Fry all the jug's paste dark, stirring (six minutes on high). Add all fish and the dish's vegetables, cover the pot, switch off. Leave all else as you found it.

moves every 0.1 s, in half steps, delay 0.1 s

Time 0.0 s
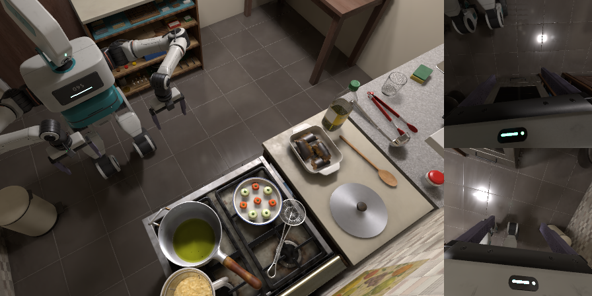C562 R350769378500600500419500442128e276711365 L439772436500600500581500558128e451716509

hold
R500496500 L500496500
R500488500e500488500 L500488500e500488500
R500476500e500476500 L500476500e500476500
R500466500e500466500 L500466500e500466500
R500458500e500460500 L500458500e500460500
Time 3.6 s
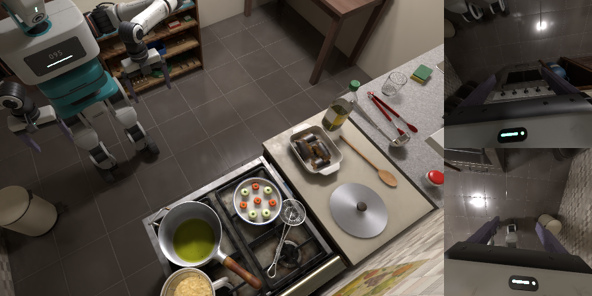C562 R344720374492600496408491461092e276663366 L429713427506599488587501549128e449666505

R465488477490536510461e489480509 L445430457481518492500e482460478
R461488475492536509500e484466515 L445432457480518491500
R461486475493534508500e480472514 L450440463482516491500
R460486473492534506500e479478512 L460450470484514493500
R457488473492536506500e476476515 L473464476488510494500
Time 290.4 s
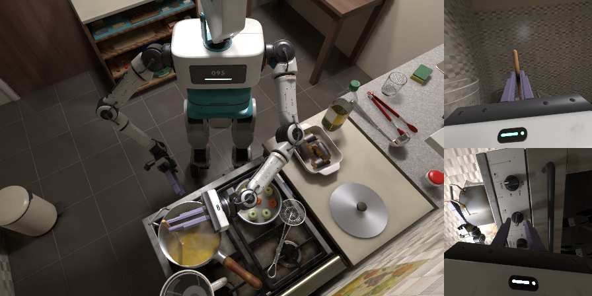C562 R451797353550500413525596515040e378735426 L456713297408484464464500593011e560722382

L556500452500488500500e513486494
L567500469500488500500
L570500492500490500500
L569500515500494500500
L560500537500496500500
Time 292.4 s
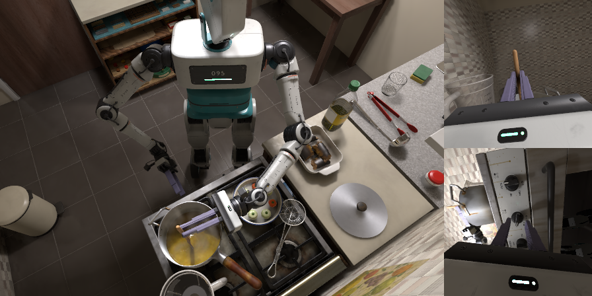C562 R451797353550500413526596515040e378735426 L469713293412485455454500589011e571724385

L494500552499516502500e523500507
L459500537500524500500e480492490
L444500501e449486477
L452500463500502500500
L485500442500490500500
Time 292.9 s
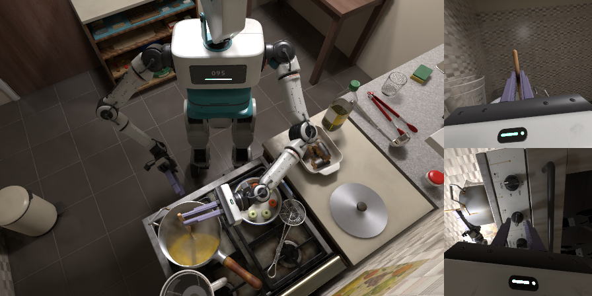C562 R451797353550500413525596515040e378735426 L466713301408484464464500593011e573723385

L518500438500482500500
L549500453500482500500
L565500479500486500500
L567500510500492500500
L559500537
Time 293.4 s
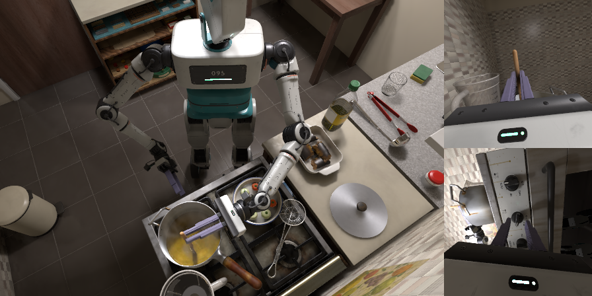C562 R451797353550500413525596515040e378735426 L472713289413484453453500588011e570723384

L539498557500504500500
L517498570500508500500
L489500569500512500500
L468500563499514502500
L448500548499512502500
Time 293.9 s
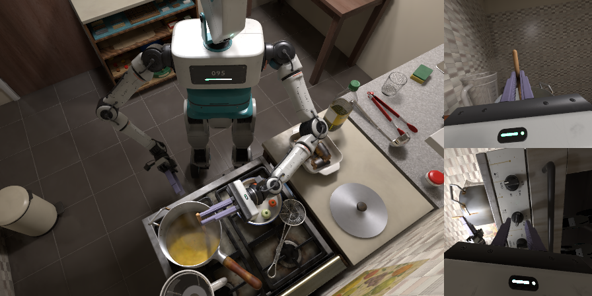C562 R451797353550500413525596515040e378735426 L480713304411485456456500590011e587726391

L435500532498512499500
L429500510498510499500
L430500487500506500500
L439500464e433480469
L452500448e430474470
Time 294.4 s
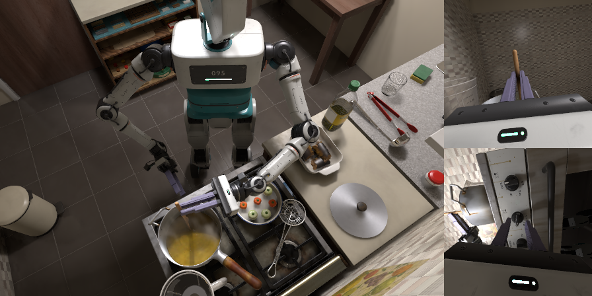C562 R451797353550500413525596515040e378735426 L465713310408484465465500594011e576727388

L472500435501496498500e432476477
L494500429501492498500e440478482
L517500431500490500500e459480490
L536500437500488500500
L556500453500486500500
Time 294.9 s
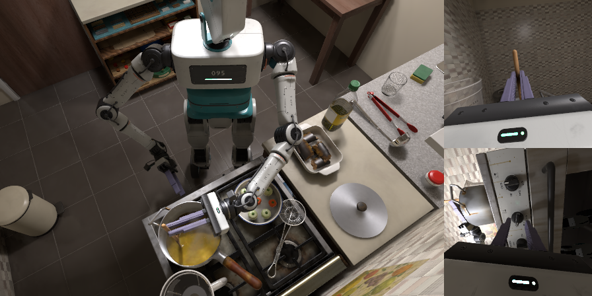C562 R451797353550500413525596515040e378735426 L457713295408485463462500593011e559720382

L565500472500486500500
L570500498500490500500
L567500521500494500500
L553500545
L534500561499502502500
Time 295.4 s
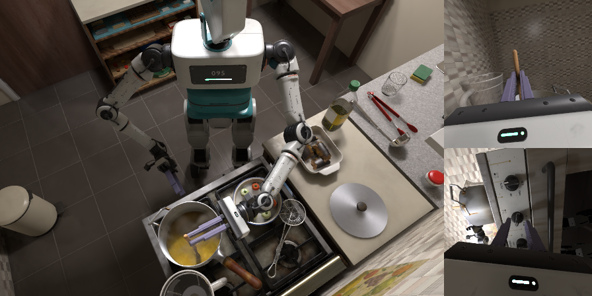C562 R451797353550500413525596515040e378735426 L474713288413485453452500588011e572722384

L505500567499508502500
L483498562500512500500
L482500540
L492500514500504500500
hold
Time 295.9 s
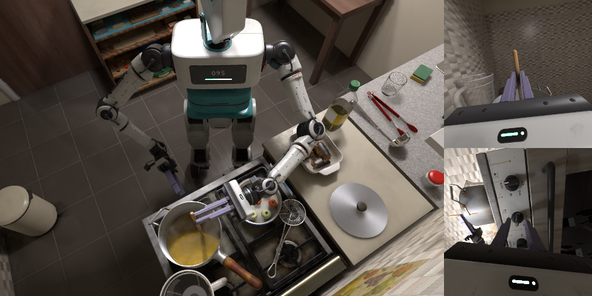C562 R451797353550500413525596515040e378735426 L476713303411485457456500590011e584726390

hold
hold
hold
hold
hold
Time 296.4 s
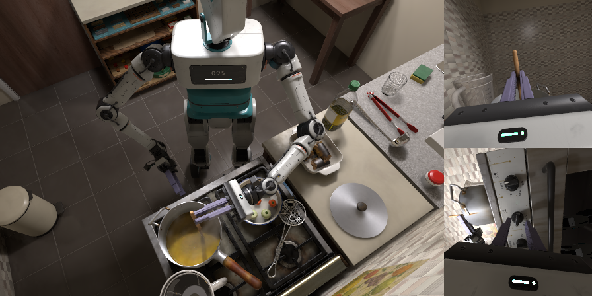C562 R451797353550500413525596515040e378735426 L476713303411484458457500590011e584726390

hold
hold
L471500508500508500500
L442500509500514500500
L439500486500510500500
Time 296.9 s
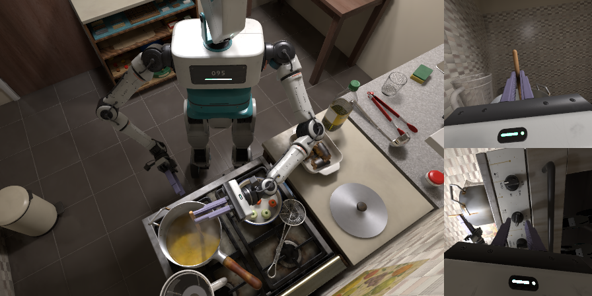C562 R451797353550500413525596515040e378735426 L474713304410484460459500591011e582726389

L456500459e437478470
L494498446500490500500
L530500452500478500500
L551502486500480500500
L550500525
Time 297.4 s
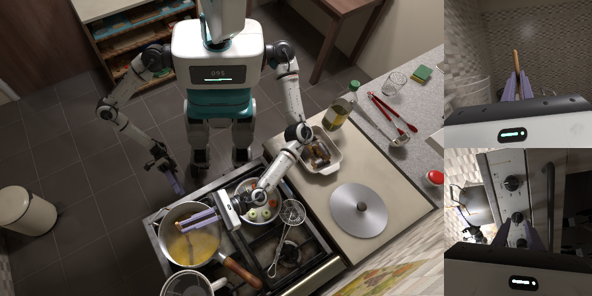C562 R451797353550500413526596515040e378735426 L467713295411484457457500590011e571723385

L519500549500508500500
L481498557500520500500
L449500535500520500500
L435500506500514500500
L440500472500504500500
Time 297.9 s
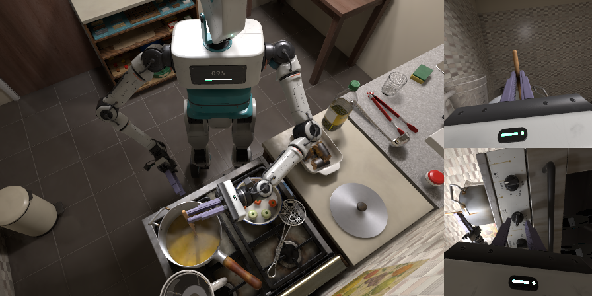C562 R451797353550500413525596515040e378735426 L468713304408484463463500593011e578725387

L459500447500496500500
L490500433500490500500
L517500431500486500500
L542500444500484500500
L559498461500486500500
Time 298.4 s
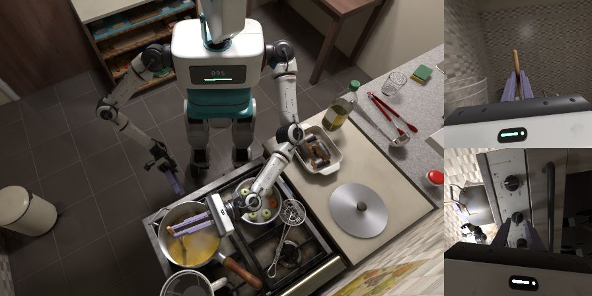C562 R451797353550500413525596515040e378735426 L461713291410484460460500592011e561721382

L571500485500488500500
L572500510500492500500e575510517
L562500534
L548500552500502500500
L528500563500506500500
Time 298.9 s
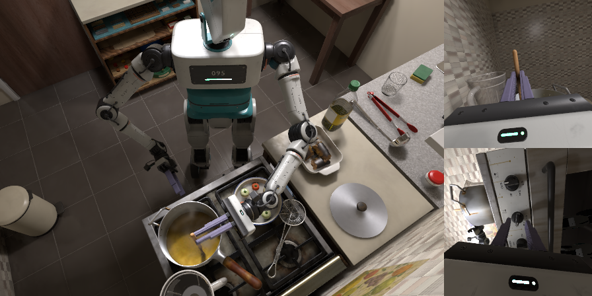C562 R451797353550500413525596515040e378735426 L479713289414485452451500587011e576723386

L508500570500508500500
L483500569499510502500
L464498563499512502500
L446498547500512500500
L436500530500512500500
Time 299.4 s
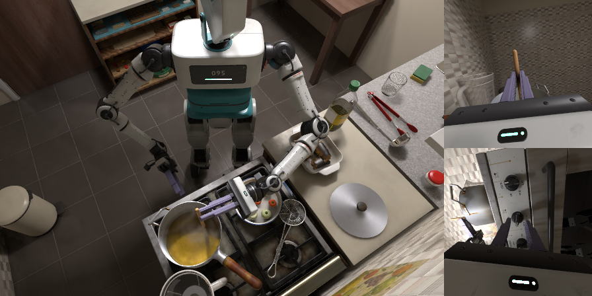C562 R451797353550500413525596515040e378735426 L480713306411484457456500590011e588727392

L431500506500512500500
L431500485500508500500
L439500464
L454500449
L479500435501496498500
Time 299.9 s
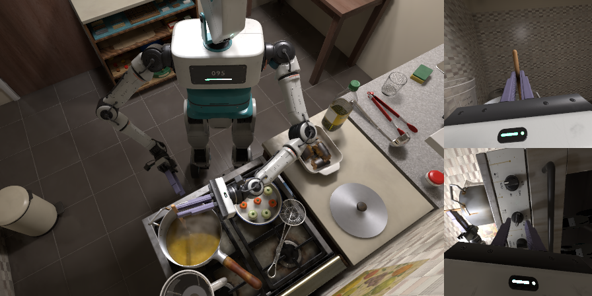C562 R451797353550500413525596515040e378735426 L461713307407484466465500594011e573725386

L501500429501492498500
L526500435500488500500
L545500447500484500500
L561500471500484500500
L569500495500486500500e569512517
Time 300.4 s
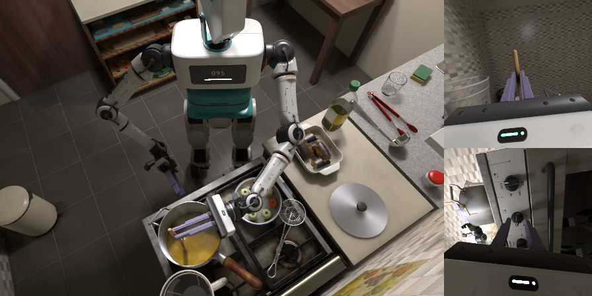C562 R451797353550500413526596515040e378735426 L463713290410485459458500591011e563721382

L560500528
L539500553
L506500561499510502500
L473500556499518502500
L449500525500520500500
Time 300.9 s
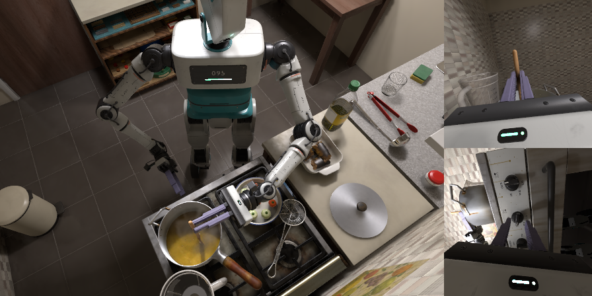C562 R451797353550500413525596515040e378735426 L475713298412484455454500589011e580725388

L443498492500516500500
L471498460500498500500
L507502445501482498500
L543500463500478500500
L560498496500484500500
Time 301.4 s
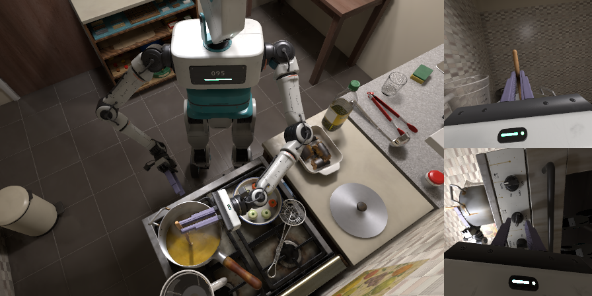C562 R451797353550500413526596515040e378735426 L466713296409484461460500592011e570723384

L551500534500498500500
L525500560500510500500
L489500565500514500500
L460500557500516500500
L439500534499516502500e471494486
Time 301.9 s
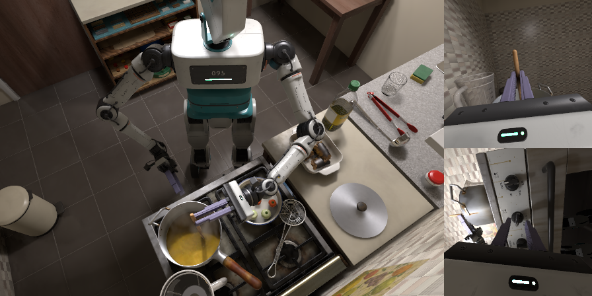C562 R451797353550500413525596515040e378735426 L475713303411485458457500590011e583726390

L430498508499512502500e449490477
L435500480
L446500457
L466500439501496498500
L487500430501492498500
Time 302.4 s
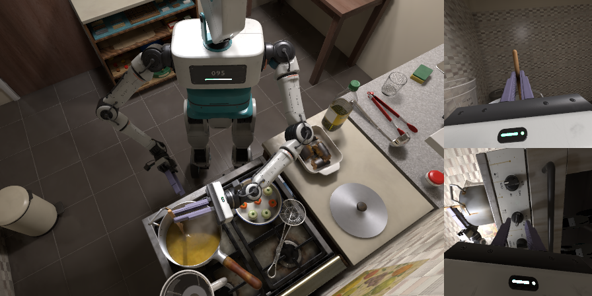C562 R451797353550500413525596515040e378735426 L459713303407484466465500594011e569723384

L513500430500488500500
L529500438500488500500
L524500462500492500500
L507500488500496500500
hold
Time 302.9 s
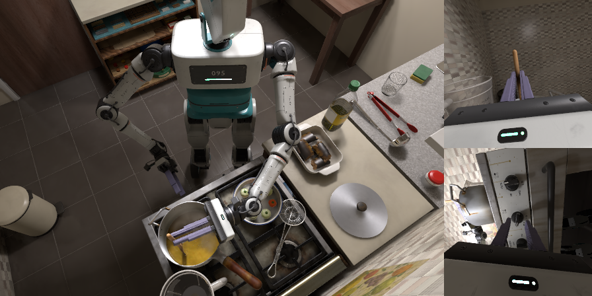C562 R451797353550500413525596515040e378735426 L461713287410484459459500591011e558718381

hold
hold
L505500498
L531500489500496500500
L558498480500490500500
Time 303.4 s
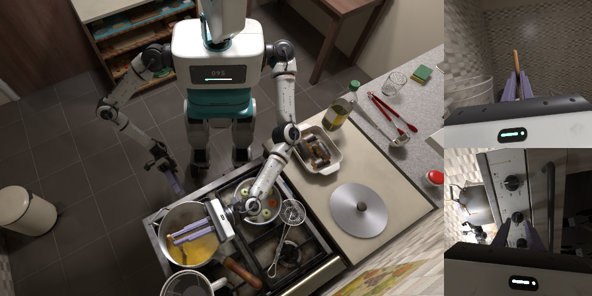C562 R451797353550500413525596515040e378735426 L461713287411484458458500591011e558719381

L570500492500490500500
L568498513500494500500
L561500536
L548500552
L528500563499504502500
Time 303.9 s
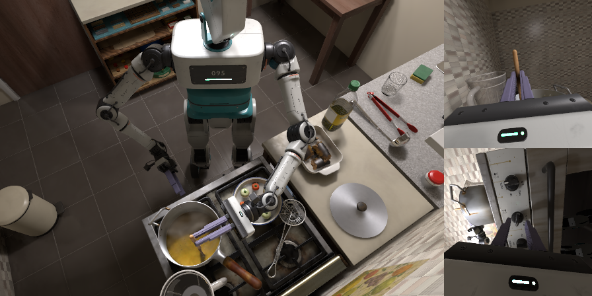C562 R451797353550500413525596515040e378735426 L478713288414485452452500588011e575722385

L506498569499508502500
L483498569498510499500
L463500560498512499500
L445500545500514500500e486498492
L434500525500514500500e465492479
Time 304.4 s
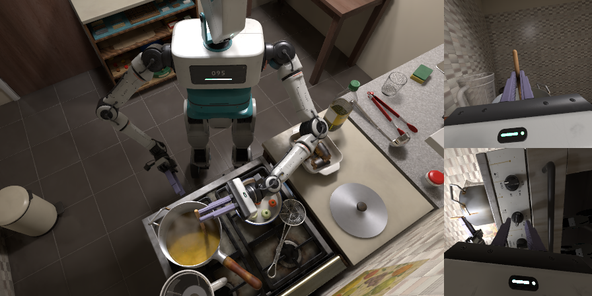C562 R451797353550500413525596515040e378735426 L478713306411484458457500590011e587726392

L430500497500510500500e445488471
L435500474500506500500
L455500452
L478500437500496500500
L509500435500488500500
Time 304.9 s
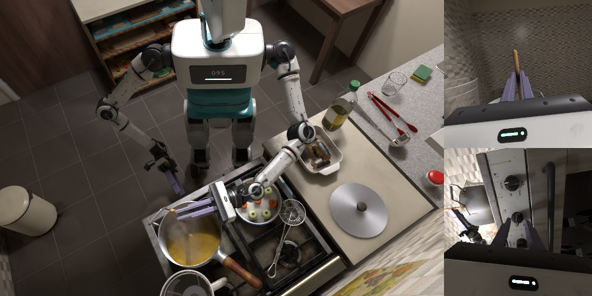C562 R451797353550500413525596515040e378735426 L461713303407484466465500594011e571723385

L535500445500482500500
L556500473500482500500
L563500504500484500500
L541500536500498500500
L508498555500512500500
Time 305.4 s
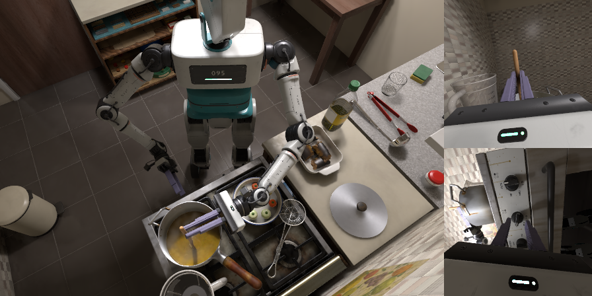C562 R451797353550500413525596515040e378735426 L471713293413484453453500588011e574724386

L469500544500520500500
L446500515500520500500
L452498474500508500500
L477500445500492500500
L516500444500482500500
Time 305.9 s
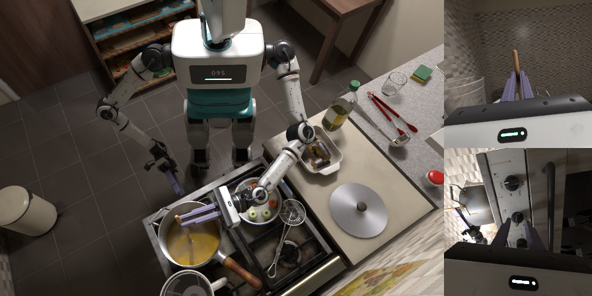C562 R451797353550500413525596515040e378735426 L465713299408484464464500593011e570723384

L548500455500480500500
L566500486500486500500
L567500516502492501500
L550500546500500500500e575510528
L528500565500508500500e564506528
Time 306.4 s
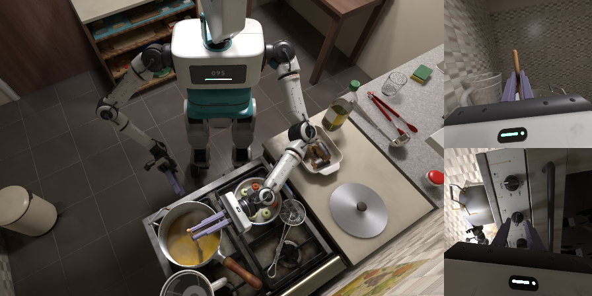C562 R451797353550500413525596515040e378735426 L476713292414485452451500587011e577724387

L498498568500512500500e543506522
L474500565500514500500e519506512
L453500552499514502500e494504500
L438500535499512502500
L430500513500510500500
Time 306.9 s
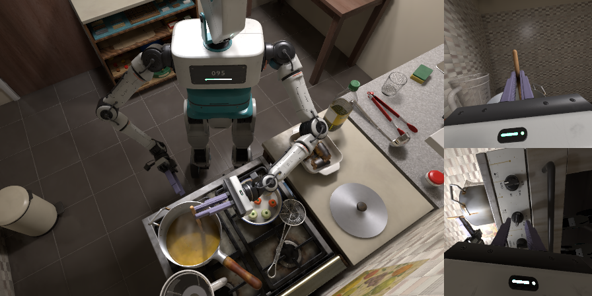C562 R451797353550500413525596515040e378735426 L474713309409484461460500592011e586726391

L428500490500508500500
L438500466
L451500450
L472498437501494498500
L492500430501490498500
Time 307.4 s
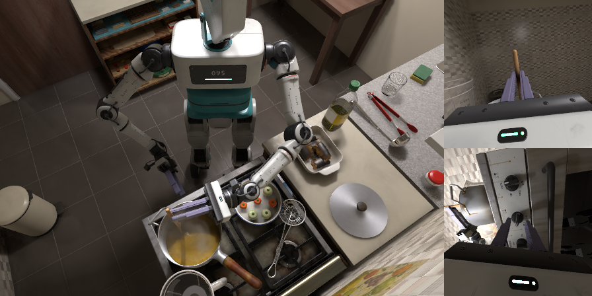C562 R451797353550500413525596515040e378735426 L457713304407484466466500594011e568724384

L515500431500490500500
L534500436500488500500
L553500450500486500500
L565500468500488500500
L572500493500490500500
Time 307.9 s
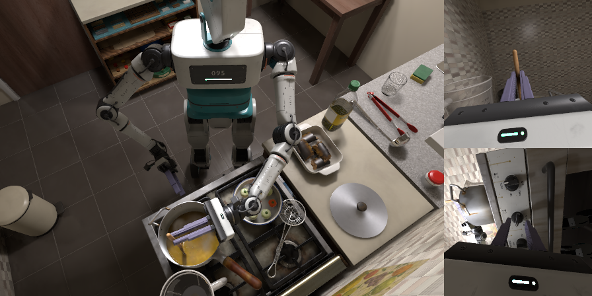C562 R451797353550500413526596515040e378735426 L462713287411484457457500590011e559719381

L570500513500492500500
L558500539
L542498556
L519500566500506500500
L494500569499510502500e542506519
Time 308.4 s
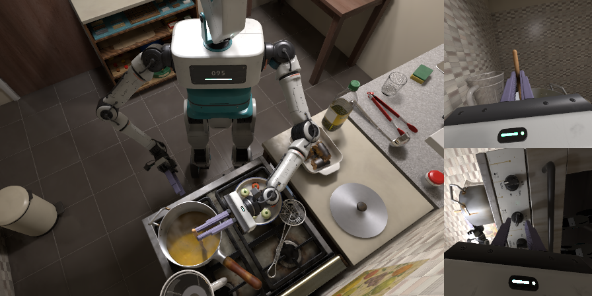C562 R451797353550500413525596515040e378735426 L479713293414485452451500587011e579724387

L466500562497514501500e513502505
L445500545498516499500e483500493
L434500514500516500500
L437500485500512500500
L456500459501502498500
